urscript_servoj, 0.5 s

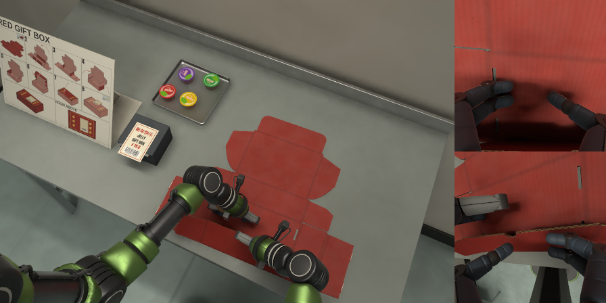R joints -11 -13 97 57 -67 86, 414 -34 50, 20 28 -94, -4 -96 -29, 47, tips 0 -33 130, 12 30 130, -12 32 131. L joints -12 4 77 41 -72 91, 483 64 3, 8 -1 -100, 1 -100 1, 48, tips 0 33 129, 12 -32 131, -12 -31 130. Torso joints 763. Base. Camera 145 -101 1147, 40 21 -89, 42 -91 -2
servoj([-0.1956, -0.2185, 1.6864, 1.0032, -1.1654, 1.4923]) # right
rq_move(160) # right
set_thumb([0.000, -0.033, 0.130]) # right
set_index([0.012, 0.030, 0.130]) # right
set_middle([-0.012, 0.032, 0.131]) # right
servoj([-0.2123, 0.0675, 1.3505, 0.7169, -1.2512, 1.5954]) # left
rq_move(159) # left
set_thumb([0.000, 0.033, 0.129]) # left
set_index([0.012, -0.032, 0.131]) # left
set_middle([-0.012, -0.031, 0.130]) # left
set_torso([0.763])
set_base([0.000, 0.000, 0.0000])

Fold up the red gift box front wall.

servoj([0.1033, -0.3326, 1.8433, 1.2275, -1.4772, 1.4580]) # right
rq_move(143) # right
set_thumb([0.000, -0.033, 0.129]) # right
set_index([0.012, 0.045, 0.134]) # right
set_middle([-0.012, 0.033, 0.131]) # right
servoj([-0.2133, 0.0664, 1.3256, 0.7151, -1.2386, 1.5773]) # left
rq_move(144) # left
set_thumb([0.000, 0.036, 0.132]) # left
set_index([0.012, -0.032, 0.130]) # left
set_middle([-0.012, -0.040, 0.135]) # left
set_torso([0.762])
set_base([0.000, 0.000, -0.0002])
